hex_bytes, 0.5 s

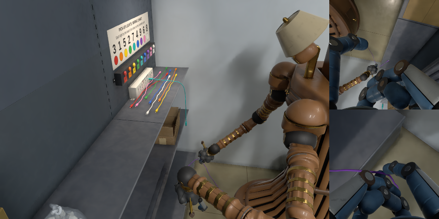R 248 1441 1682, -31 80 51, 86 47 -21, 0, tips 0 26 138, 10 0 178, 0 -23 96, -10 0 177. L 82 972 839, 9 92 38, -69 34 -64, 0, tips 0 -27 137, 54 0 179, 0 22 92, -55 0 179. Base. Camera 1641, -2 48 88, 100 5 0

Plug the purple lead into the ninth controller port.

7E975241B800800800FFF800801801800800800800800800800800800800800800800800800FFF800800800800800800800800800800800800800800800
